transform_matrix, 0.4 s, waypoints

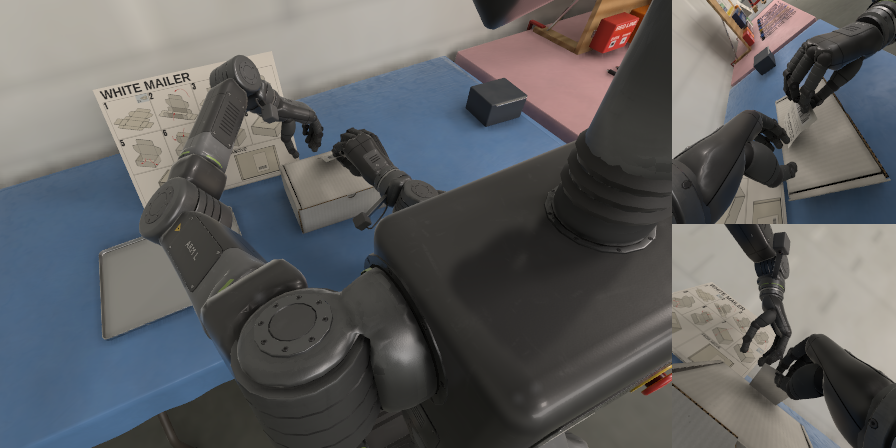R 512 -14 913, 83 12 -55, 53 16 83, 0, tips 17 43 123, 21 54 124, 3 50 120, -13 65 121, -27 67 109. L 576 48 909, -4 0 -100, -11 99 0, 30, tips 15 -24 124, 21 -69 125, 4 -69 125, -13 -70 122, -27 -72 110. Base. Camera -75 228 1454, 59 -22 -77, -41 -91 -6
right matrix: -0.192 0.527 0.828 0.512 0.979 0.164 0.123 -0.014 -0.071 0.834 -0.547 0.913; gripper: 0.000; thumb: 0.017 0.043 0.123; index: 0.021 0.054 0.124; middle: 0.003 0.050 0.120; ring: -0.013 0.065 0.121; little: -0.027 0.067 0.109
left matrix: -0.993 -0.111 -0.039 0.576 -0.112 0.994 -0.001 0.048 0.039 0.004 -0.999 0.909; gripper: 0.030; thumb: 0.015 -0.024 0.124; index: 0.021 -0.069 0.125; middle: 0.004 -0.069 0.125; ring: -0.013 -0.070 0.122; little: -0.027 -0.072 0.110
base: 0.000 0.000 0.000

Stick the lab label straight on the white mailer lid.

right matrix: -0.192 0.528 0.828 0.502 0.979 0.163 0.123 -0.013 -0.070 0.834 -0.548 0.893; thumb: 0.018 0.064 0.114; index: 0.020 0.040 0.118; middle: 0.005 0.041 0.114; ring: -0.012 0.065 0.121
left matrix: -0.993 -0.114 -0.036 0.584 -0.114 0.993 0.001 0.003 0.036 0.005 -0.999 0.897; gripper: 0.029; thumb: 0.015 -0.025 0.124; index: 0.021 -0.068 0.125; little: -0.027 -0.072 0.109
